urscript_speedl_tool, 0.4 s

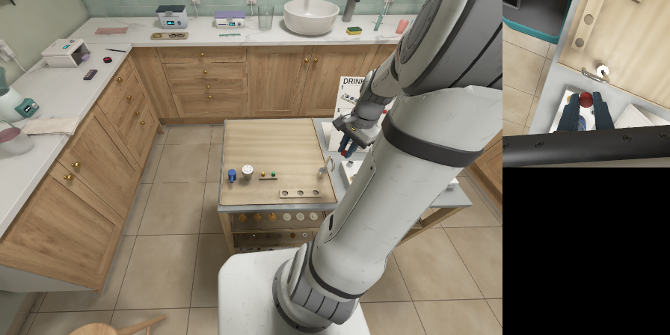R 298 505 450, -1 100 0, -50 0 87, 18. Base. Camera 703, 0 80 61, 100 0 0

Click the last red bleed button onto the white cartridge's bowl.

speedl(in_tool([-0.202, -0.068, -0.079, 0.00, 0.00, 0.00]), a=5)
rq_move(233)
set_base([0.000, 0.000, 0.000])
